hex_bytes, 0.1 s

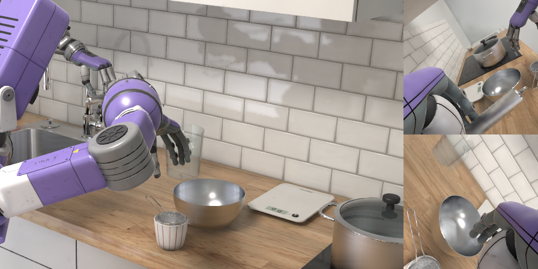R -58 529 1448, 25 96 -14, 43 1 90, 84, tips 15 -3 124, 21 96 125, 4 96 126, -12 97 122. L -259 462 1802, 25 95 -17, -89 30 35, 16, tips 16 -29 124, 21 -60 125, 4 -59 125, -12 -56 122. Camera 730, 1 30 95, 100 -4 0

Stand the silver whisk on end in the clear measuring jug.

80080080080080080020D8008008008008008008008008008008008007B37007A38CC82D767FEC800800800800800800800800800800800800
